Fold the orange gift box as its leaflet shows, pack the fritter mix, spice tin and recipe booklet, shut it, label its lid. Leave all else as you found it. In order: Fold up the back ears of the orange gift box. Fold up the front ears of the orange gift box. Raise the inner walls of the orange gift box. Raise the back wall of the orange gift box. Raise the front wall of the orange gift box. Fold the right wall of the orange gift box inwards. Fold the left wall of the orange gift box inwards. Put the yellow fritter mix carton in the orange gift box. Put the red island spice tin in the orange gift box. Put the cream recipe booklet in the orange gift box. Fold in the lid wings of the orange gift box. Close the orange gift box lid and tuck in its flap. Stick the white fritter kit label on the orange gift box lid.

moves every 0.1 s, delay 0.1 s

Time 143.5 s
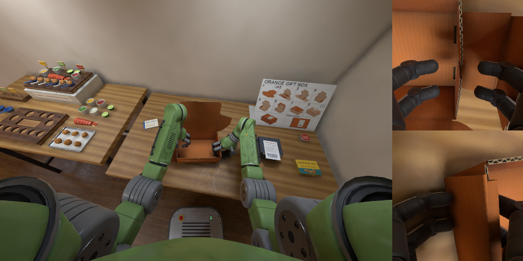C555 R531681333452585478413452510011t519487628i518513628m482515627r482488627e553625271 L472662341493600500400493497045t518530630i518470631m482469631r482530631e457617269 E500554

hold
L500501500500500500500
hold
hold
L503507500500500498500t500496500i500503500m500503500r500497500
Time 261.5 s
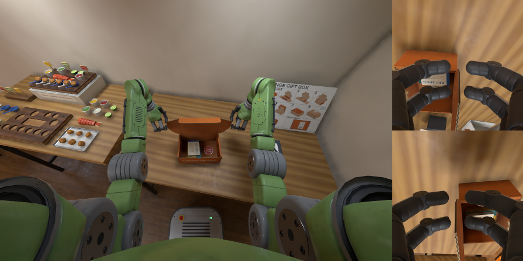C555 R551646362474597501495499400015t519484630i518514631m482514631r482486630e556606288 L458646360526597501492501600013t518515630i518486631m482486631r482514631e447605285 E500554

R491500498t500503500i500495500m500495500r500505500 L510499499t500497500i500505500m500505500r500495500
R496500498t500504500i500495500m500495500r500505500 L505499499501499499500t500496500i500505500m500505500r500495500
Rt500504500i500495500m500495500r500505500 Lt500496500i500505500m500505500r500495500
Rt500504500i500495500m500495500r500505500 Lt500496500i500505500m500505500r500495500
Rt500504500i500495500m500495500r500505500 Lt500496500i500505500m500505500r500495500
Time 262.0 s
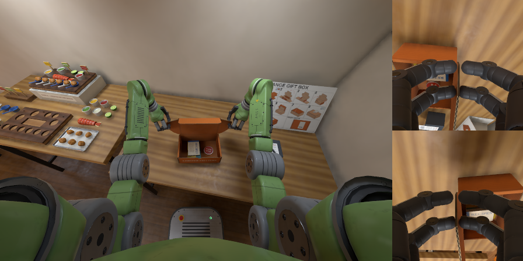C555 R549646362473596500495499400003t519489631i518508631m482508631r482491631e556607288 L460646360527596502491501600002t518510631i518493631m482492631r482508631e447606285 E500554

Rt500504500m500500499r500499500 Lt500496500m500500499r500500499
Rt500504500m500500499r500499500 Lt500496500
Rt500505500r500499499 Lt500500499i500502499m500503498r500497498
R499499497500504501500t500501498i500496497m500495498r500505498 L500500496500496499500t500499498i500504497m500506497r500494497
R499499492501512502500 L501499492501488499500m500506498r500494498
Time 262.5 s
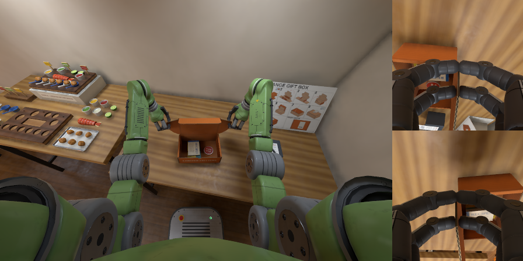C555 R549646362472596501493499400000t519493631i518506632m482508631r482491631e556607287 L460646360528596502489501599000t518508631i518495631m482492631r482508631e447607284 E500554

R499499488501517502500t500501498i500494497m500494498r500506498 L501499488501483498500m500505498
R498499486501519502500m500495498 L502499486501482498500
R497499487501519501500i500496498 L503500487501481498500
R496500488500519501500 L504500488500481499500
R495500488500519501500 L505500488500481500500
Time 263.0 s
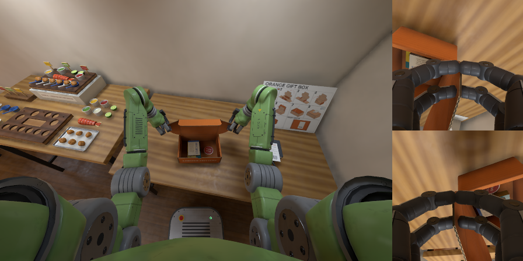C555 R548646356472595513459500409000t519492630i518504631m482507631r482491632e555616278 L461646355528595514456500590000t518508630i518495630m482492631r482509632e448615275 E500554

R494500489500518500500 L506500489500482500500
R493500489500518500500t500502499 L508500489500482499500
R491500488500519501500i500497498 L509500489500481499500
R490500489500519501500 L509500489501481499500
R490500490501518501500 L510500490501482499500
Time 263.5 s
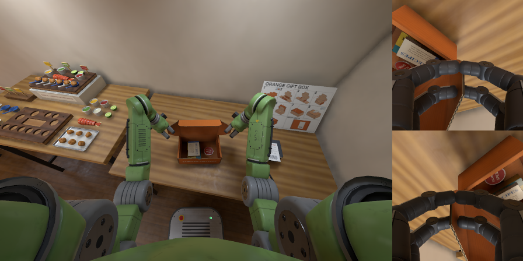C555 R545646351477595522430500429000t519492630i518504631m482506631r482490632e552623269 L464646350522595524428500569000t518508630i518495630m482493631r482510632e450621266 E500554

R490500491501518501500t500501499 L510500491501482499500
R490500492501519501500 L510500492501481499500
R489500493502518502500 L511501493502481499500
R488500493503518502500 L511501494503482499500t500499500
R489500493503518501500 L512501494503482499500t500499499
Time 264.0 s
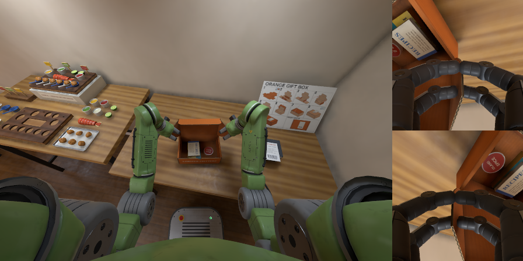C555 R540646347484593532410500457000t519491630i518504631m482506631r482490632e550629262 L469646346514593533408500540000t518508630i518495630m482493631r482509632e452626259 E500554

R489501495504518501500i500498498 L512501495504482499500i500502499
R488501496505518501500 L512501496505482499500
R488501496505518501500 L512501496505482499500
R488501496505518501500 L512501497505482499500
R487501497505518501500 L513502498505482499500
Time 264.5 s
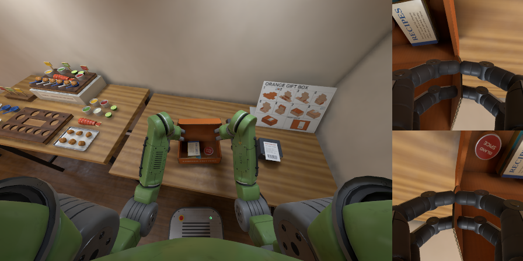C555 R534647346497589545400500493000t519491630i518504630m482506631r482490631e547635256 L475647345501589545400500503000t518508630i518495630m482493631r482509632e454631254 E500554

R486504495507516501500 L514504496507484500500
R486507492511512501500 L514507492511488500500
R489511489515508501500 L511511489515492500500
R493514487518504500500 L508514488518496500500
R496515487519501500500 L505516488519499500500
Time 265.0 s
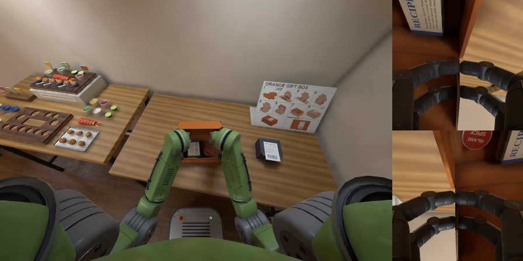C555 R529650342505578563401498510000t519491630i518504630m482506630r482491631e550641241 L480650341493577563401502487000t518508630i518495630m482494630r482508631e450637243 E500554

R498517488519499500500 L502517488519501500500
R499518489519498500500 L500518489519502501500
R500519490519497500500 L499519490519503502500
R502520492519497499500 L499520492519504502500
R503520493519496498500 L498520493519504502500
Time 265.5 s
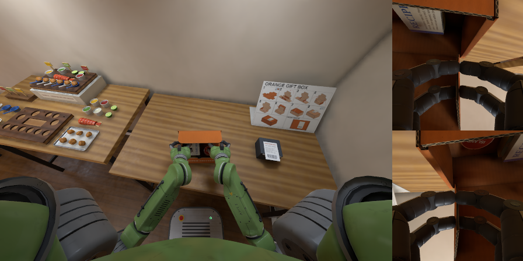C555 R529659337503548588400496506000t519491630i518504630m482506631r482491631e564641218 L480659336494548588400504491000t518508630i518495630m482493631r482508631e435640226 E500554

R501516494515496498500 L498516494514503502500
R500509497 L500509498507502502500
L500503500502501501500
L500501501
hold
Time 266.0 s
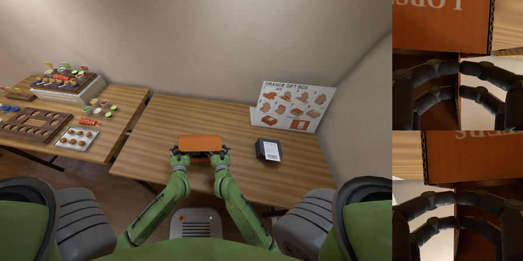C555 R530662336501539592400497503000t519491630i518504630m482506631r482491631e568639212 L480662335496539592400504494000t518508630i518495630m482493631r482509631e430640222 E500554

hold
Lt500503500i500497499m500499499r500499498
Lt500513503i500484501m500487501r500512500
Lt500521501i500475501m500477500r500521500
Lt500520501i500477501m500477500r500522500
Lr500518499
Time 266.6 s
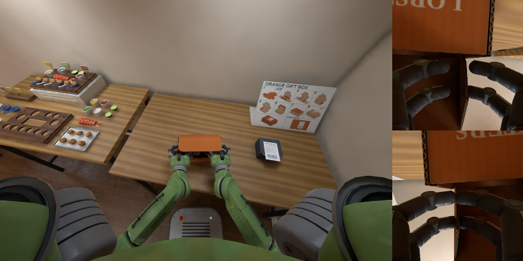C555 R530662336501539592400497503000t519491630i518504630m482506631r482491631e568639212 L480662335496539592400503494037t518528632i518475631m482475631r482526631e430640222 E500554

Lr500508499
Lr500502500
Rt500501499 L499500499
L500494486t500499499r500498500
L501487469
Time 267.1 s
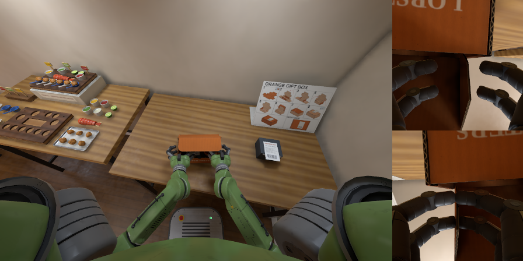C555 R529662336501539592400497503000t519491630i518504630m482506631r482491631e568639212 L480660331496539592400503494048t518532631i518468631m482468631r482533631e428639222 E500554

L502483459
L501482458
L501481463499501501500
L502481469497502502500
L503481480493504505500
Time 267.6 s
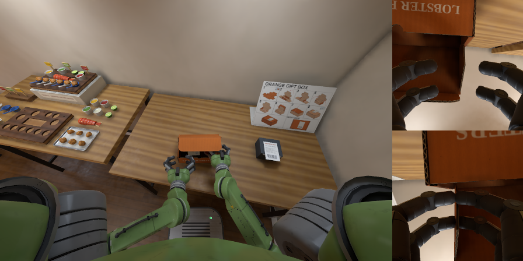C555 R530662336501539592400497503000t519491630i518504630m482506631r482491631e568639212 L481650311498542591400501497047t518532631i518468631m482468631r482532631e411633230 E500554

L504480491490506508500
L505480497488508510500
L505479500487509511500
L504479501486509511500
L504480501486509511500
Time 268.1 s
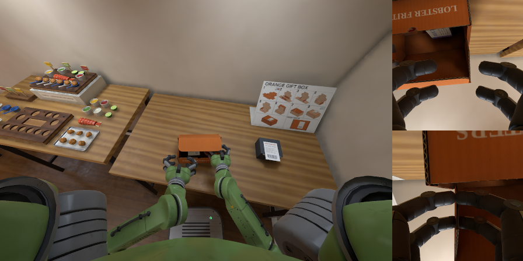C555 R530662336501539592400497503000t519491630i518504630m482506631r482491631e568639212 L483641310500560580402485512047t518532631i518468631m482468631r482532631e419632229 E500554

L504480501486509511500e536502506
Re500499500 L504481502487509511500e538501512
Re500501500 L506484504488510510500e535496513
L506488506489512510500
L506492509491514509500
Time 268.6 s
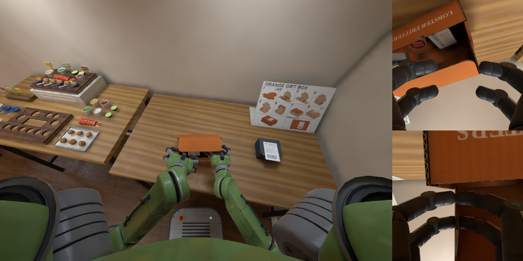C555 R530662336501539592400497503000t519491630i518504630m482506631r482491631e568639212 L486633311501577564410472535047t518532631i518468631m482468631r482532631e437631233 E500554

L506496511492515508500
L507498512493516508500
L507499513493516508500
L507499513493516508500
L507499513494516507500
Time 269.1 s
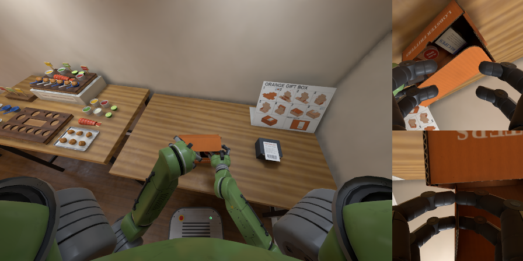C555 R530662336501539592400497503000t519491630i518504630m482506631r482491631e568639212 L491632317505586550432466565047t518532631i518468631m482468631r482532631e447625240 E500554

L507499513494517507500
L507499513493517507500
L507499513493516508500
L508499513494516508500e514491521
Re500502500 L508499512494516507500e515493522
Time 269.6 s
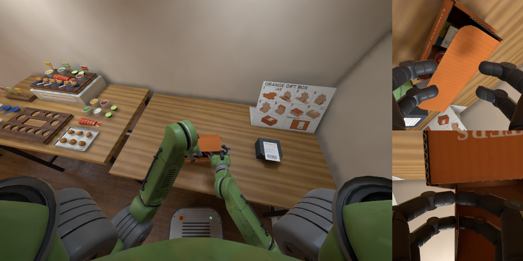C555 R530662336501539592400497503000t519491630i518504630m482506631r482491631e568639212 L495632323506592538457468585047t518532631i518468631m482468631r482532631e454619249 E500554

L507498513494516507500e514492523
Re500500500 L507498513493516508500e514488522
Re500502500 L507499512493516508500e513487521
L507501512494516507500e512489520
L507502511495515506500
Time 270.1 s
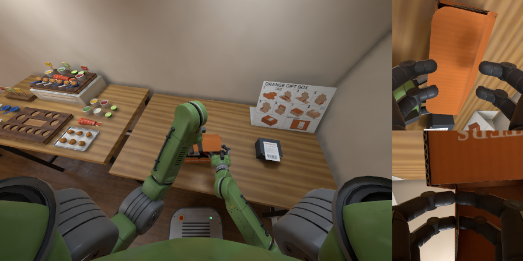C555 R530662336501540592400497503000t519491630i518504630m482506631r482491631e568640212 L499632331501597524492477597047t518532631i518468631m482468631r482532631e462613261 E500554

L505512507496510504500
L501523503498504502500
L499519500
L499507499
hold
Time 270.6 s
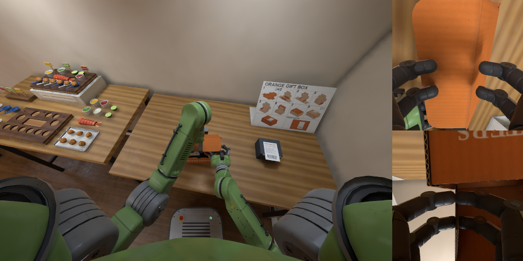C555 R530662336501540592400497503000t519491630i518504630m482506631r482491631e568640212 L500639332499598521498479598047t518532631i518468631m482468631r482532631e463615263 E500554

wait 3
L499499500
L498499500
hold
hold
L498503500505500500500
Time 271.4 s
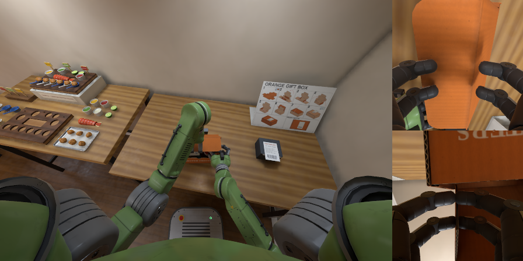C555 R530662336501540592400497503000t519491630i518504630m482506631r482491631e568640212 L500639332500598521498479598047t518532631i518468631m482468631r482532631e463615263 E500554

Rt500499500i500501500m500499499r500503499 L497507499510500500500
Rt500493500i500509500m500506499r500496499 L496509498512501500500
R499499497t500489501i500515501m500512500r500491500 L496507498511501500500
R499492483i500514501m500512500r500490500 L497505499507500500500i500499500
R500486469500499499500r500492499 L499502500
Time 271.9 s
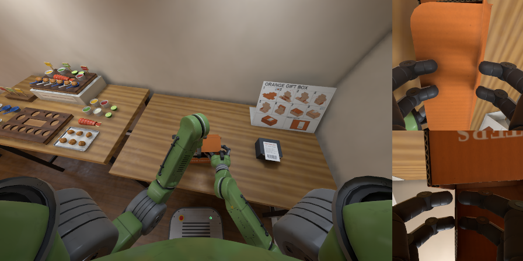C555 R530661333501540592400497503019t519482631i518516631m482515630r482483631e571638211 L498642332500593538499462593047t518532631i518469631m482468631r482532631e460625256 E500554

R505487470498499496500
R512492480496498492500
R518497491494497488500t500501499i500499499r500501500
R523500499492496486500
R524502503490496485500t500501500
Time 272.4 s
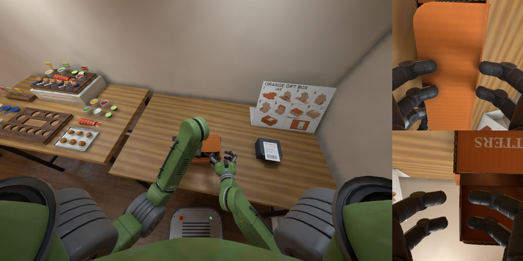C555 R535658324503546589401510498024t519480630i518520631m482519631r482480630e573633203 L498642332500593538499462593048t518532631i518468631m482468631r482532631e459626256 E500554

R524502503490496484500
R524502503491496484500
R525502504491496485500
R521500508490498489500
R515497512488500495500
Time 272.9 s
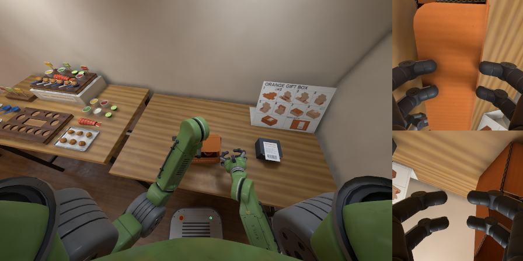C555 R550660326512561579408536486022t519481631i518519630m482519631r482481630e558635203 L498642332500593538499462593048t518532631i518468631m482468631r482532631e460626257 E500554

R509494518487502503500
R505491523487503509500 Lm500500501
R502490524487504512500
R502490524486505513500
R502490524486505512500
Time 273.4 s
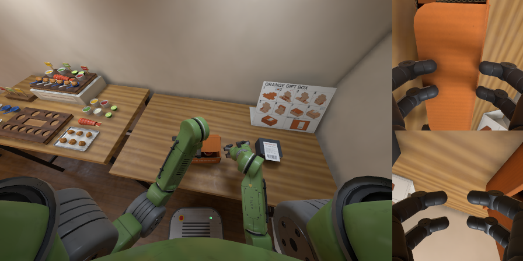C555 R553656336506577563403521484022t519481631i518519630m482519631r482481630e549642231 L499642332500593538499462593048t518532631i518468631m482468631r482532631e460626256 E500554

R502489524486505512500
R501490524486505513500
R500491524486505513500
R495495525486504510500
R487499526485503508500
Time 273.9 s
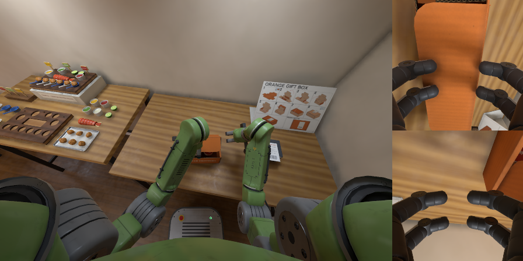C555 R553652349492591542401495491022t519481631i518519630m482519631r482481630e551637262 L498642332500593538499462593048t518532631i518468631m482468631r482532631e460626256 E500554

R476506527483502506500
R468513528482501504500
R463516529482500502500 Lm500500499
R462517529482500502500
R462518526483500502500
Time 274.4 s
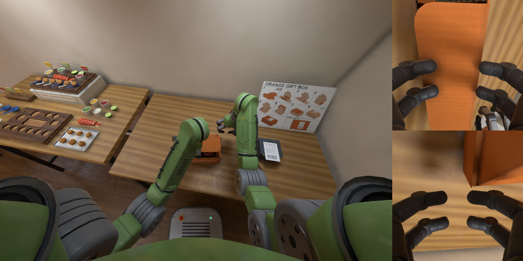C555 R536659365484599507401484498022t519481631i518519630m482519631r482481630e548625289 L499642332500593538499462593048t518532631i518468631m482468630r482532631e460626256 E500554

R462519521485500502500
R464519512490500501500
R465519503495500500500
R466519497497500500500 Lt501501500
R467519496498500500500
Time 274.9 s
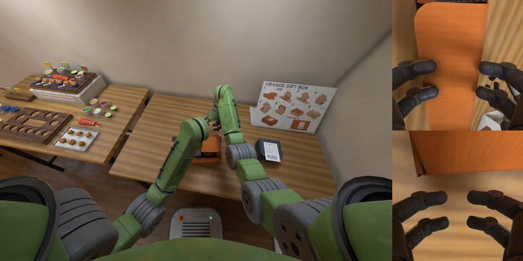C555 R519668371483598489401483501022t519481631i518519630m482519631r482481630e540618302 L499642331500593538499462593048t518532630i518468631m482468630r482532631e460625255 E500554

R467519496498500500500
R469518496498500501500
R481511498 Lt499500500
hold
R500499499
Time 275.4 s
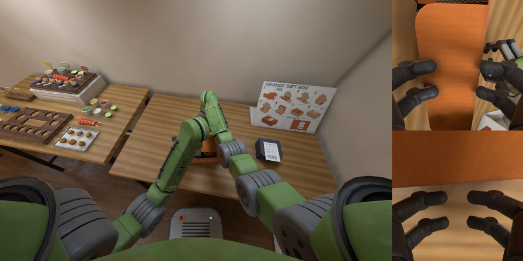C555 R505676370483597485402483501022t519481631i518519630m482519631r482481630e535618304 L499642331500593538499462593049t518532630i518468631m482468630r482532631e460625255 E500554

R501499498
hold
hold
hold
R501498499 L501500498i500500501m500500501
hold
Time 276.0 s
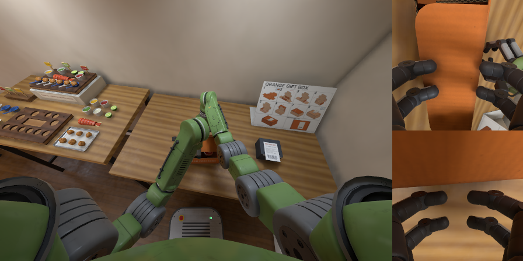C555 R505676370482597486402482501022t519481631i518519630m482519631r482481630e535618304 L499642331500593538499462593048t518532630i518468631m482468630r482532631e460625255 E500554

hold
hold
R500500496 L500509501508500500500
R500500493 L500519503516500501500
R500499491 L500526502516500501500
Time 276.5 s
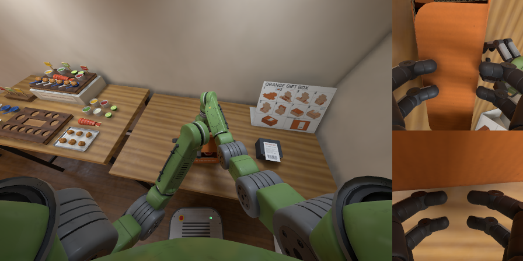C555 R505676369482597486402482501022t519481631i518519630m482519631r482481630e535619303 L499646332499588548499452588047t518530628i518468631m482468631r482532631e458631252 E500554

R500500491 L500529501513500500500t500502503
L500534501507500499500i500500499
R498501493499500500500i500501500 L500535502502501500500t500509509m500501500
R500500497i500501501 L501520502t501505504
hold
